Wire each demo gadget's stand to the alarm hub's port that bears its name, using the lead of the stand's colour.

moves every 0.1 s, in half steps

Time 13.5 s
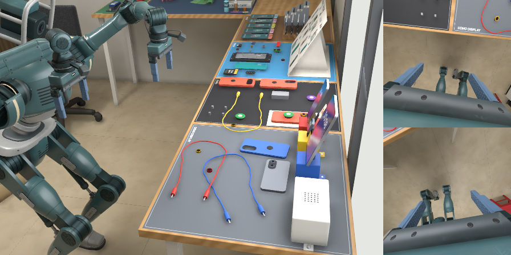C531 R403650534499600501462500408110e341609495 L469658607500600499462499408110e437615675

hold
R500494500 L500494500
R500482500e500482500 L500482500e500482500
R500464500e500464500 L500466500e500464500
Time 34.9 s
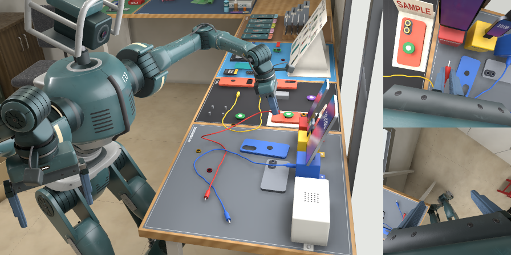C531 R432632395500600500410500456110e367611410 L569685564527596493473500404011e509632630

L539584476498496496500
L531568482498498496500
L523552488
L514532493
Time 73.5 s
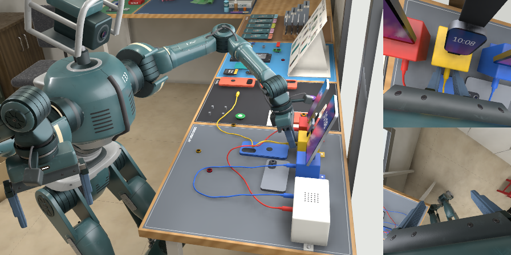C531 R432632394500600500410500456110e367611410 L578699538530595492474500403027e526627606

hold
hold
L498496501
L496488504
L489474514500494500500
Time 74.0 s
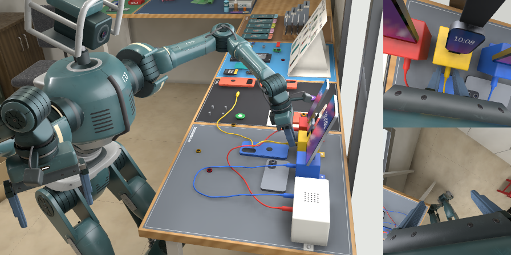C531 R432632394500600500410500456110e367611410 L577697539530595492475500403027e526626606

L480460530500488500500e482486531
L468450552500482500500
L456450573500474500500
L454460590500466500500
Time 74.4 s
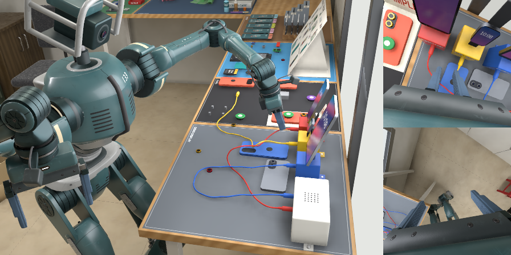C531 R432632394500600500410500456110e367611410 L569687552531595497491500400027e519626618

L456476603501458502500
L459490610501454502500
L464502615500452500500
L465508618502450499500
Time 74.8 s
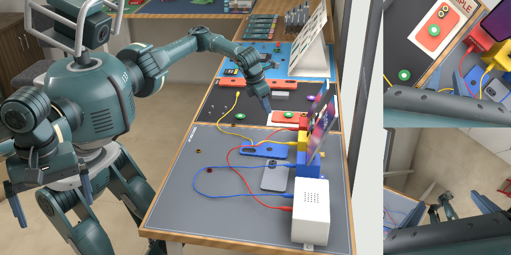C531 R432632394500600500410500456110e367611410 L560685576530595507526499403027e505636634

L465510618503450501500
L467512617501448502500e428564539
L469512621501448502500e423564534
L469512621500448500500e426546526
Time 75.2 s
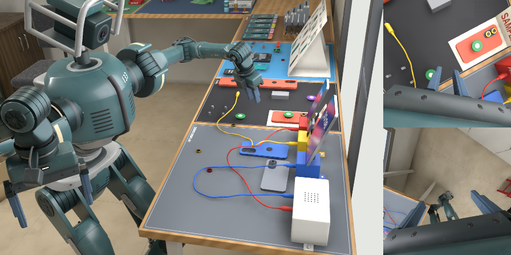C531 R432632394500600500410500456110e367611410 L552687602525595518561499421027e488649643

L470512623503448501500e429520524
L474510621503448501500e437502521
L475510620501448502500e440488519
L477514615500452500500e449486514
